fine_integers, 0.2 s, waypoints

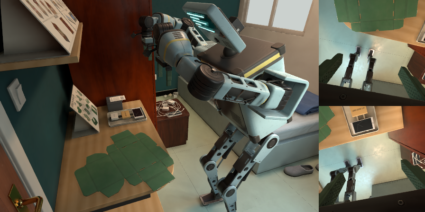R 396 -458 1171, 1 2 -100, -2 -100 -2, 110. L 430 -29 1177, 0 0 -100, 0 -100 0, 110. Base. Camera 709 795 1517, -25 -84 -49, -95 31 -3
39578,-45795,117141,-31222,310,-206,11000,43043,-2888,117672,31378,1,10,11000,0,0,0

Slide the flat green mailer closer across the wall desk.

40018,-46833,115982,-30698,1053,-937,11000,43048,-2909,117673,31381,1,9,11000,-4,11,3
